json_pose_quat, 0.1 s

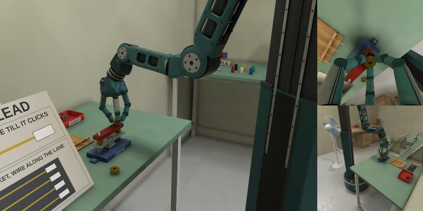R 344 -348 103, -6 5 -100, -82 57 7, 24, tips 0 -20 152, 17 10 152, -18 10 152. Base. Camera 512 647 514, -29 -90 -34, -95 31 1
{"arm": {"position": [0.344, -0.348, 0.103], "rotation": [0.015, 0.462, -0.886, -0.034], "gripper": 0.024, "thumb": [0.000, -0.020, 0.152], "index": [0.017, 0.010, 0.152], "middle": [-0.018, 0.010, 0.152]}, "base": [0.000, 0.000, 0.000]}

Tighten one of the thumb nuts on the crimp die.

{"arm": {"rotation": [0.011, 0.395, -0.918, -0.033], "gripper": 0.009, "thumb": [0.000, -0.009, 0.147], "index": [0.006, 0.003, 0.146], "middle": [-0.006, 0.001, 0.146]}}
